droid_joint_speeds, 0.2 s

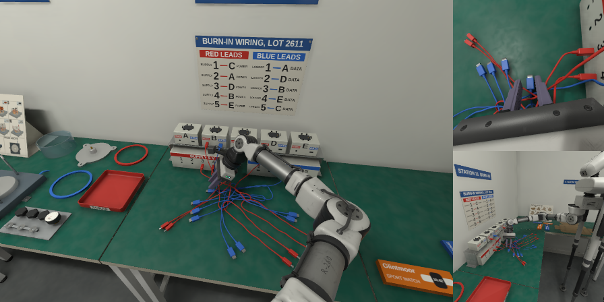R joints 41 78 -90 84 108 -72 -64, 791 136 55, -11 55 -83, 98 20 0, 26. Torso joints 654. Base. Head 7 39. Camera 256 11 657, 77 10 -63, 13 -99 0

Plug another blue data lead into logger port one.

[-0.02, -0.05, -0.02, -0.05, -0.03, 0.01, -0.03, 0.77, 0.000, 0.000, 0.000, 0.00, 0.00, 0.00]
